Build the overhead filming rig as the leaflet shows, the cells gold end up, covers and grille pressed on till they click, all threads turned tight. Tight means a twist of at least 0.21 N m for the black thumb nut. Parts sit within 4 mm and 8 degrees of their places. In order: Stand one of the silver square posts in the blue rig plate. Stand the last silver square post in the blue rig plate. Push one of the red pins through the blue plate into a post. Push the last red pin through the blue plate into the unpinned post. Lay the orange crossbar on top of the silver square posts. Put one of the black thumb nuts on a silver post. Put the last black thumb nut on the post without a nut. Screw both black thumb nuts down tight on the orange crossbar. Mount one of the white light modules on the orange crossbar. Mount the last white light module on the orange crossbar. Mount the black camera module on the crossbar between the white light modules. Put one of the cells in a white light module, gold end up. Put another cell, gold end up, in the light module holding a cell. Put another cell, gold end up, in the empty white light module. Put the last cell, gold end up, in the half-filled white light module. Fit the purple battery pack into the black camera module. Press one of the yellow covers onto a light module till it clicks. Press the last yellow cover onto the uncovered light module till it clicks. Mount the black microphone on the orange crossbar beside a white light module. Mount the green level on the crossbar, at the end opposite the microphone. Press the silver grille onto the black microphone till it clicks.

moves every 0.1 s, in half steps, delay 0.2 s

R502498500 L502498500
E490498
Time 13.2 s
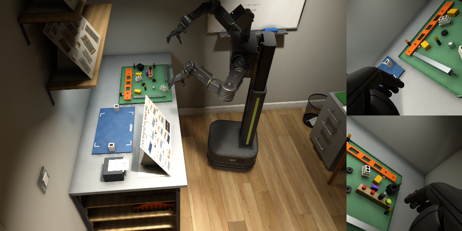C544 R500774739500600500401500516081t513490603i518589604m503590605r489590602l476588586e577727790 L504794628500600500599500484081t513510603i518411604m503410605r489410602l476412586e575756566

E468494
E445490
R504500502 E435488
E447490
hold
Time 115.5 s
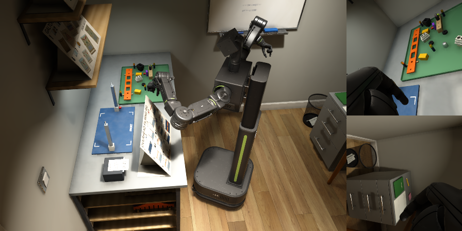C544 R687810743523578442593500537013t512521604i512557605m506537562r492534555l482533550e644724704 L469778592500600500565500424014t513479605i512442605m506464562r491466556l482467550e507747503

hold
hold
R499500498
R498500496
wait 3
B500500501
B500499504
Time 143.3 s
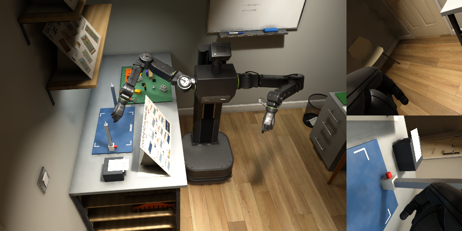C544 R405810570439580503503507400016t513520605i513559606m505537562r492534555l482533550e451764662 L629805537500600500539500592014t513479605i512442605m506464562r491466556l482467550e691775610

R500438502e500448500 L502440502e500446500
R500430502e500442500 L502430502e500440500
R502432502e500440500 L502432502e500438500
R502434502e502438500 L502434504e500438500
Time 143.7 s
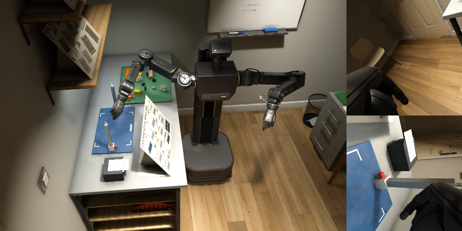C544 R404803570439580503503507400016t513520605i513559606m505537562r492534555l482533550e451758662 L629798537500600500539500592014t513479605i512442605m506464562r491466556l482467550e691769610

R502438502e500440500 L500438504e500440500
R502438502e500440500 L500440502e500440500
R500440502e500440500 L500440502e500440500
R500440502e500440500 L502440502e500442500
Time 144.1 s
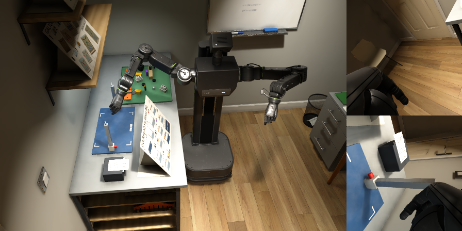C544 R405793570439580503503506400016t513520605i513559606m505537562r492534555l482533550e451749662 L629787537500600500539500592014t513479605i512442605m506464562r491466556l482467550e691759610

R500440504e500442500 L502440502e500442500
R502442504e500442500 L502442502e500442500
R502440504e500442500 L502442502e500442500
R502440502e500442500 L500442502e500442500
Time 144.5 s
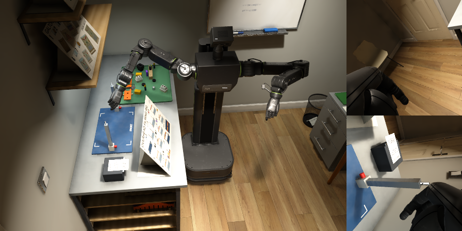C544 R404783570439580503503506400016t513520605i513559606m505537562r492534555l482533550e451739662 L629778537500600500539500592014t513479605i512442605m506464562r491466556l482467550e691750610

R500442502e500442500 L500442504e500444500
R500442502e500442500 L500442504e500444500
R500444502e500444500 L502444504e500444500
R502450502e500446500 L502450502e500446502
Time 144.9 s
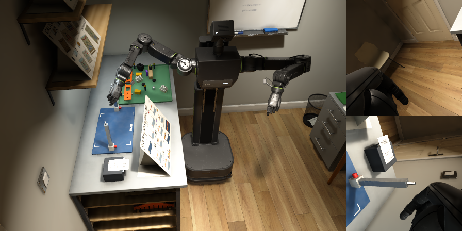C544 R405774570439580503503506400016t513520605i513559606m505537562r492534555l482533550e451730662 L629769537500600500539500592014t513479605i512442605m506464562r491466556l482467550e691740610

R502460502e498452500 L502462502e502452502
L502476502
hold
hold
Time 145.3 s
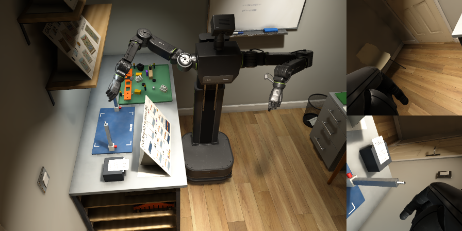C544 R404767570439579503503507400016t513520605i513559606m505537562r492534555l482533550e451721662 L629761537500600500539500592014t513479605i512442605m506464562r491466556l482467550e691732610

hold
R521494487494498494500
R540492470489496487500t500494500i500506500
R565488449483494479500t500488500i500511500
R582484434479494475500t500484500i500515500
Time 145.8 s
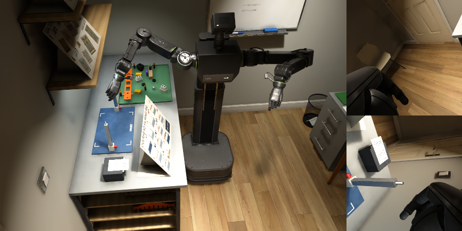C544 R405766569440580503503506400016t513520605i513559606m505537562r492534555l482533550e450720662 L629761537500600500539500592014t513479605i512442605m506464562r491466556l482467550e691730610

R596482425478492471500t500486500i500514500
R605480420476492469500i500509499
R609478420478492467500
R611476420482492467500
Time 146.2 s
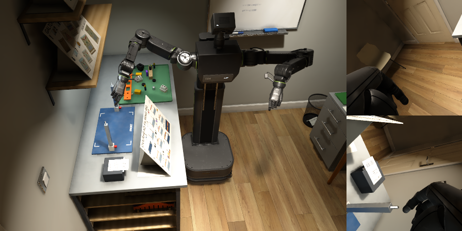C544 R417764559450586493507496400039t513504605i513575606m505537562r492534555l482533550e448722659 L629760537500600500539500592014t513479605i512442605m506464562r491466556l482467550e691730610

R612476422486490467500
R614478424488490467500
R616480426492490469500
R618480430496490470500
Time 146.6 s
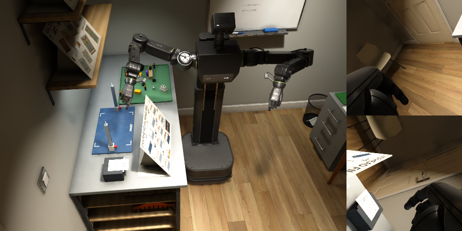C544 R435761546467593482509484402045t513500605i513579605m505537562r492534555l482533550e444725651 L629760537500600500539500592014t513479605i512442605m506464562r491466556l482467550e692730610

R622482433500490472500
R624482437501492474500
R627486441505492476500
R629488445507494478500
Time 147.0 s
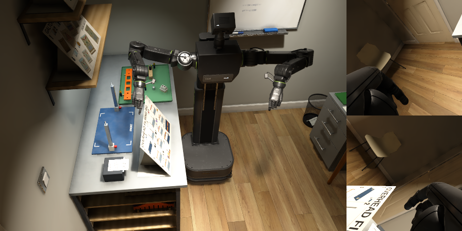C544 R454758534483596478511479403045t513500605i513579605m505537562r492534555l482533550e440731638 L629760537500600500539500592014t513479605i512442605m506464562r491466556l482467550e691730610

R633492449511494481500
R633496455515496485500e532576348
R630502461519500489500e540540360
R624504469518502493500e540496384
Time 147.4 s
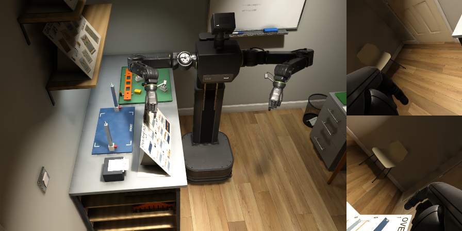C544 R474757524496598481512482402045t513500605i513579605m505537562r492534555l482533550e440744618 L629760537500600500539500592014t513479605i512442605m506464562r491466556l482467550e692730610

R611506476518504497500e537460410 Le500500500
R597506483518506499500e536440430
R575508488516508501500e531438446
R556508493512508503500e526448459
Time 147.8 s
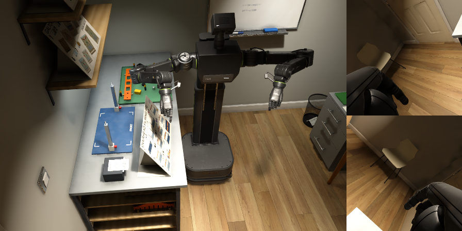C544 R494758519502600492511492401045t513500605i513579605m505537562r492534555l482533550e446747598 L629760536500600500539500592014t513479605i512442605m506464562r491466556l482467550e692730610

R534506496e517466475
Re511480487
hold
hold
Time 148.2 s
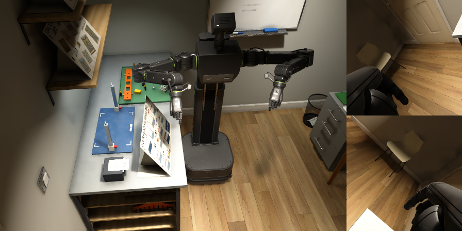C544 R505759517500600500507500400045t513500605i513579605m505537562r492534555l482533550e450739590 L630760537500600500539500592014t513479605i512442605m506464562r491466556l482467550e692730610

hold
hold
B500500498
B499501490
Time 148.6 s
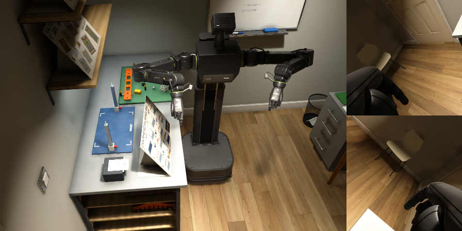C544 R506760517500600500507500400045t513500605i513579605m505537562r492534555l482533550e451738590 L629760537500600500539500592014t513479605i512442605m506464562r491466556l482467550e692730610

B497503478
B495506466
B493507455
B492509446
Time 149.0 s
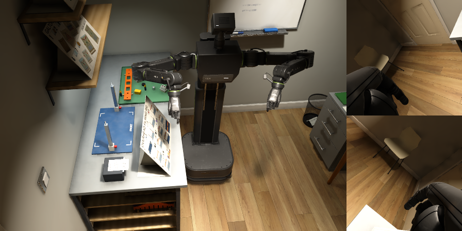C544 R501760520500600500503500400045t513500605i513579605m505537562r492534555l482533550e449738594 L625761535500600500543500590014t513479605i512442605m506464562r491466556l482467550e691730607

B491510437
B491511430
B490512424
B490513421
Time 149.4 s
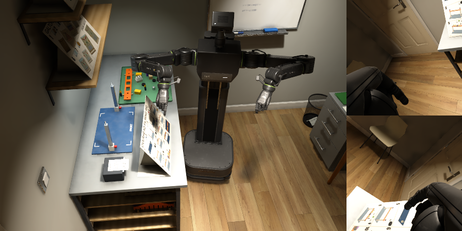C544 R484759537500600500486500401045t513500605i513579605m505537562r492534555l482533550e446738616 L609760531500600500557500582014t513479605i512442605m506464562r491466556l482467550e686730593

B489513419
B489513419
B489513420
B490512424
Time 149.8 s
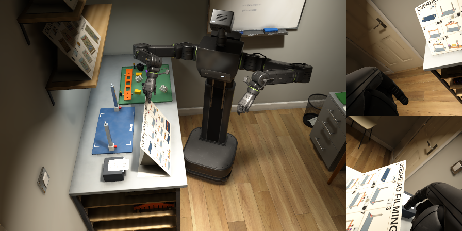C544 R465760563500600500464500407045t513500605i513579605m505537562r492534555l482533550e446738648 L586760528500600500575500567014t513479605i512442605m506464562r491466556l482467550e675730571

B491511430
B492510438
B493509446
B494507456
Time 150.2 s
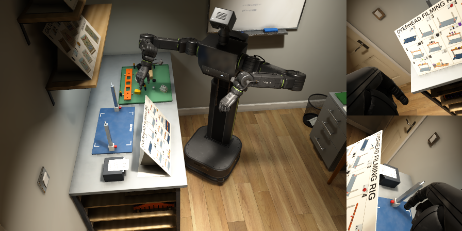C544 R454760591500600500445500417045t513500605i513579605m505537562r492534555l482533550e453738680 L564760532500600500587500549014t513479605i512442605m506464562r491466556l482467550e660730554

B495505467
B497503479
B499501490
R501500501 B500500493
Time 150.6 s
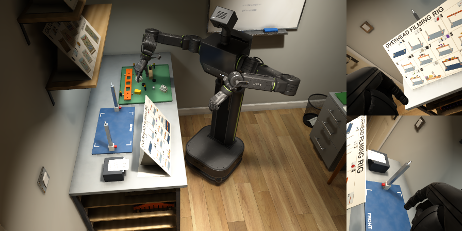C544 R450760607500600500435500424045t513500605i513579605m505537562r492534555l482533550e461738697 L553760535500600500592500538014t513479605i512442605m506464562r491466556l482467550e649730545

B501499486
B503497474
B504496462
B505495451
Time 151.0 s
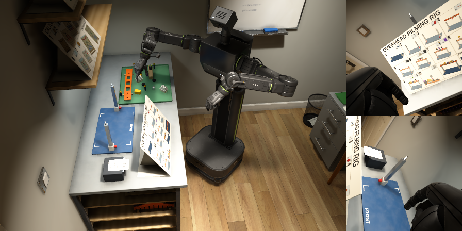C544 R448760612500600500433500426045t513500605i513579605m505537562r492534555l482533550e463738702 L548761536500600500594500535014t513479605i512442605m506464562r491466556l482467550e645730543

B506494442
B507493434
B507492428
B508491423
